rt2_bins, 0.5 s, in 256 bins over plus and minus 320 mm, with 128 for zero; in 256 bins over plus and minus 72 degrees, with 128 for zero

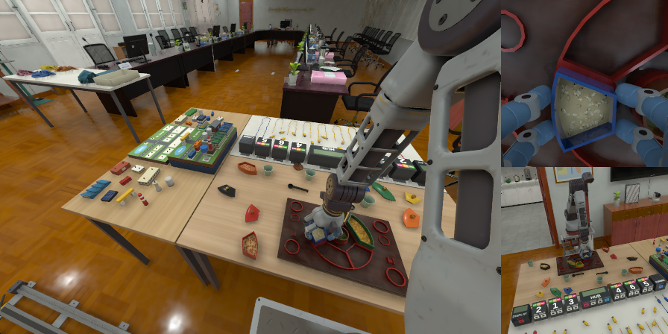R 611 43 54, 0 0 -100, 22 -98 0, 55, tips 18 -36 146, 18 35 146, -18 35 146, -18 -35 146. Base. Head 15 42. Camera 258 212 654, 71 19 -67, 26 -97 0

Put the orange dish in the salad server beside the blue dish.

0 134 135 139 128 128 134 104 128 125 128 128 132 128 128 132 128 128 124 128 128 128 128 128 128
